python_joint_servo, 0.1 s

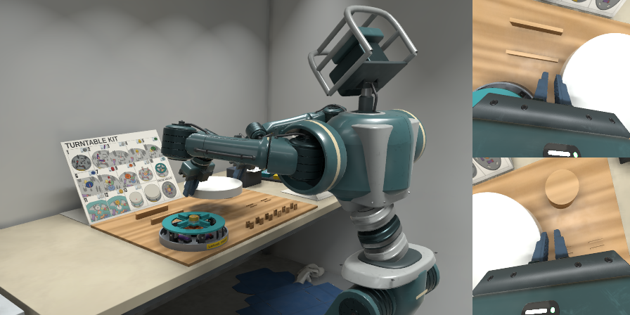R joints 97 21 -102 85 -107 69 -113, 587 -61 105, 44 2 -90, 6 -100 0, 13. L joints 97 39 -103 98 -110 70 -113, 569 179 107, 44 3 -90, 7 -100 -1, 14. Torso joints 385. Base. Camera -618 1082 531, 71 -67 -20, -69 -73 1
right.servo_j([1.685, 0.363, -1.787, 1.492, -1.873, 1.202, -1.977])
right.gripper.move(0.013)
left.servo_j([1.700, 0.689, -1.795, 1.707, -1.918, 1.220, -1.969])
left.gripper.move(0.014)
torso.move(0.385)
base.move(0.000, 0.000, 0.000)

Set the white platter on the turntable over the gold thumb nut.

right.servo_j([1.695, 0.261, -1.776, 1.552, -1.890, 1.252, -1.846])
right.gripper.move(0.014)
left.servo_j([1.722, 0.891, -1.805, 1.899, -1.944, 1.226, -1.971])
